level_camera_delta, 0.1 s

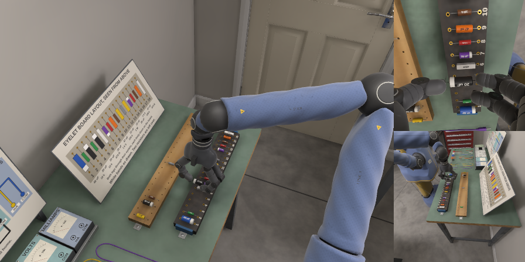R -3 1021 672, -8 98 -18, 87 -2 -50, 41, tips 0 -32 159, 15 34 161, -15 29 159. Base. Camera 1945, 0 75 67, 100 0 0

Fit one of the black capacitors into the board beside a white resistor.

R502515478498500500485t500503499i500495498m500500500 B500500500
